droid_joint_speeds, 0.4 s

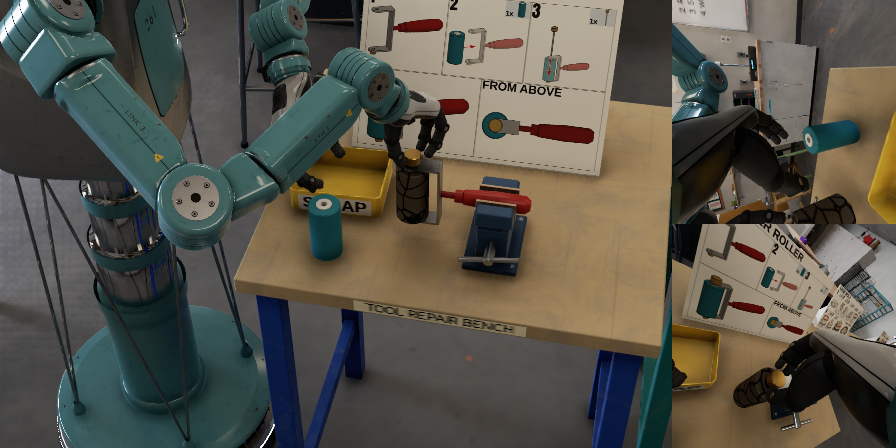R joints 51 40 -49 103 56 -69 6, 510 -159 171, 0 -1 -100, 76 65 -1, 31, tips 16 24 124, 24 70 125, 6 70 125. L joints 68 10 -95 104 32 -40 -18, 378 -164 152, 63 -30 -72, 42 91 0, 66, tips 15 -7 125, 21 -87 126, 4 -88 125. Torso joints 398. Base. Camera 494 -1429 1245, -6 72 -69, 100 4 -5

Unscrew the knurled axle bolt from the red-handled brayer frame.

[-0.16, -0.46, 0.00, 0.24, -1.39, -1.08, 1.99, 0.80, 0.000, 0.012, 0.001, -0.002, -0.017, 0.000, 0.001, -0.017, 0.000, 0.00, 0.00, 0.00, 0.00, 0.00, 0.00, 0.00, 0.31, 0.000, 0.000, 0.000, 0.000, 0.000, 0.000, 0.000, 0.000, 0.000, 0.000, 0.000, 0.000, 0.000]
